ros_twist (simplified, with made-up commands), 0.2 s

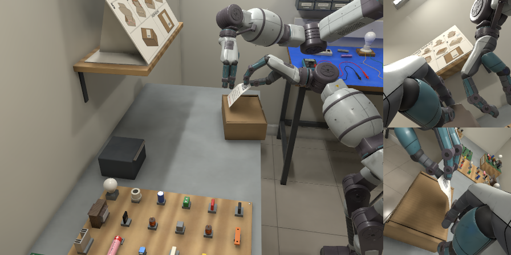R 643 -150 931, -1 0 -100, -1 100 0, 27, tips 21 35 153, 30 82 155, 5 81 154. L 570 -54 986, 82 2 -57, -57 -5 -82, 0, tips 22 -47 152, 30 -65 154, 6 -63 154. Base. Camera 580 1011 1467, 16 -82 -55, -98 -18 -1

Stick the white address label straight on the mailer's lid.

right_twist: {linear: {x: 0.000, y: 0.000, z: 0.000}, angular: {x: 0.00, y: 0.00, z: 0.00}}
right_gripper: {position: 0.027}
right_thumb: {thumb_x: 0.000, thumb_y: 0.000, thumb_z: 0.000}
right_index: {index_x: 0.000, index_y: 0.000, index_z: 0.000}
right_middle: {middle_x: 0.000, middle_y: 0.000, middle_z: 0.000}
left_twist: {linear: {x: -0.022, y: -0.009, z: -0.041}, angular: {x: 0.14, y: -0.22, z: 0.00}}
left_gripper: {position: 0.000}
left_thumb: {thumb_x: 0.000, thumb_y: 0.000, thumb_z: 0.000}
left_index: {index_x: 0.000, index_y: 0.000, index_z: 0.000}
left_middle: {middle_x: 0.000, middle_y: 0.000, middle_z: 0.000}
cmd_vel: {linear: {x: 0.000, y: 0.000}, angular: {z: 0.00}}
